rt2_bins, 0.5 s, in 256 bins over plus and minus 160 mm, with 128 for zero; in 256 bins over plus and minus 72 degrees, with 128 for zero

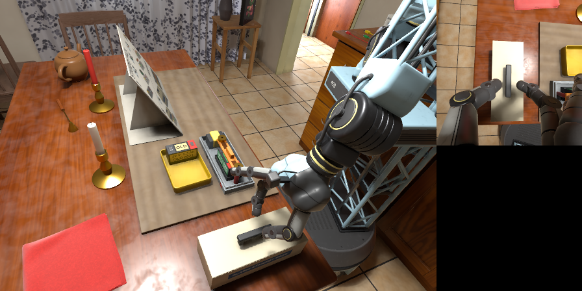R 526 453 156, 41 6 -91, 27 -96 6, 29, tips 0 -28 176, 30 125 157, 0 25 178, -30 125 157. Camera 681 741 648, -10 -72 -68, -100 7 7

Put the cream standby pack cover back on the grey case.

0 131 128 92 128 128 128 225 128 133 128 128 128 128 128 122 127 128 128 128
